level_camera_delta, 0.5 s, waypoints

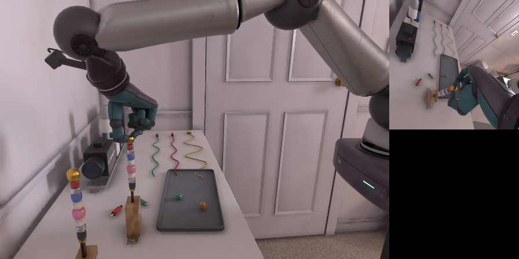R -132 182 526, 0 100 0, 42 0 91, 6, tips 17 32 107, 18 60 108, 6 45 62, -10 43 56, -22 41 51. Base. Camera 401, 0 28 96, 100 0 0

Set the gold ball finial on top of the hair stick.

R499502501500473500511t500493500i499508500m500499506r500498505l500498503 B500500500
